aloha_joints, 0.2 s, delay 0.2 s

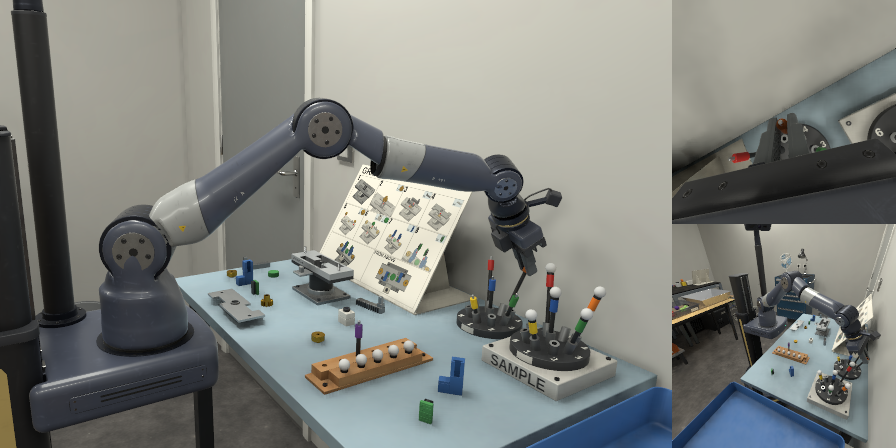R joints 24 62 38 19 53 163, 757 -249 131, 53 4 -85, -20 -96 -18, 12. Torso joints 508. Base. Camera -155 -959 480, 52 82 -24, 85 -53 2
[0.421, 1.086, 0.659, 0.326, 0.924, 2.839, 0.11, 0.508, 0.000, 0.000, 0.000]

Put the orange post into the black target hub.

[0.436, 1.086, 0.675, 0.339, 0.903, 2.811, 0.00, 0.508, 0.000, 0.000, 0.000]
